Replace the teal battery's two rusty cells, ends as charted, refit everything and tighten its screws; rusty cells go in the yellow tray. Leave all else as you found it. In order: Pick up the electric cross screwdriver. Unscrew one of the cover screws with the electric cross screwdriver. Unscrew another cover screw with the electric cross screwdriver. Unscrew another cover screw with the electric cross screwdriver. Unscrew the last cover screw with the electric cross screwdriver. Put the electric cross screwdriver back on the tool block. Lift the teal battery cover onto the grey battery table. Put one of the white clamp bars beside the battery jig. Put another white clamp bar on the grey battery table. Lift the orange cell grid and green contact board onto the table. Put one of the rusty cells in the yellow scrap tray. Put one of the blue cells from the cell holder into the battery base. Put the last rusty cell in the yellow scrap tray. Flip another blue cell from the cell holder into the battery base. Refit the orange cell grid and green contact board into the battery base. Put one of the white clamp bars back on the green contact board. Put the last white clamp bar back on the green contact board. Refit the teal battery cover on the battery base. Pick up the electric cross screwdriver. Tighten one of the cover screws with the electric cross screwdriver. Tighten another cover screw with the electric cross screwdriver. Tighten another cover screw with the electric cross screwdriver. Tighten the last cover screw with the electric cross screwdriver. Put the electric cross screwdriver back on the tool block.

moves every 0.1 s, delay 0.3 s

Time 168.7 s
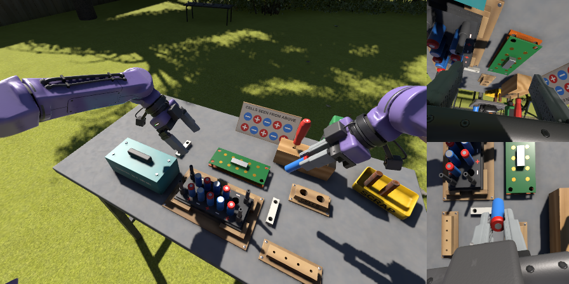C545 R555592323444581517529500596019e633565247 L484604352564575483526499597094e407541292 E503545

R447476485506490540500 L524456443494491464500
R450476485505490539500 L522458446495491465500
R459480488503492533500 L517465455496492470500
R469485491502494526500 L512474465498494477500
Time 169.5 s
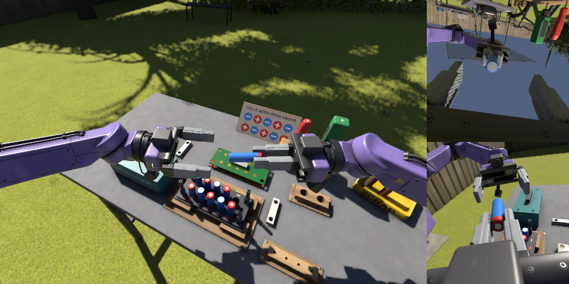C545 R521576314400507505505499600019e633571250 L501577316600506495505499600094e378560271 E503545

hold
L506500499500500500460
L513500499500500500460
R500499500 L518500499500500500460
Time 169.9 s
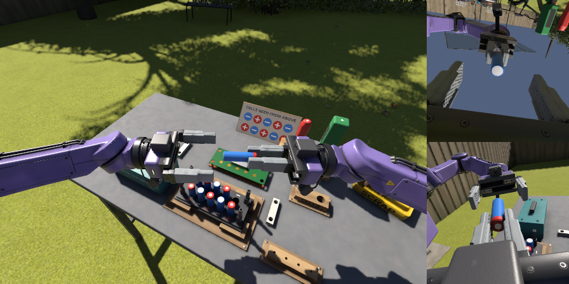C545 R519576313400500504504500600019e633572251 L501575314600500496504500600094e377563270 E503545

L519500499500500500479
L518500499
L516500499
L510500499
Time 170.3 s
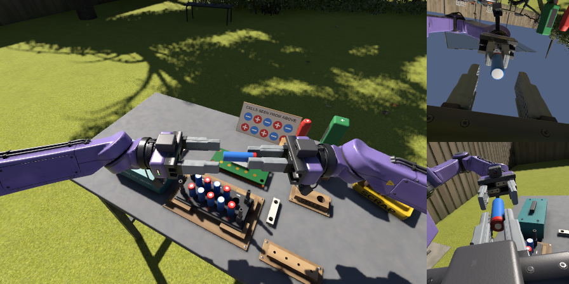C545 R519576313400500504504500600019e633572251 L505575314600500496504500600039e379562273 E503545

L505500499
hold
hold
hold
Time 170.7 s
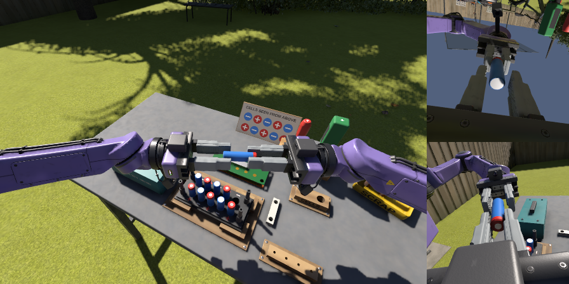C545 R519575313400500504504500600019e633572251 L510576313600500496504499600033e382562277 E503545

L500500500499500500479
R500500500
hold
hold
hold
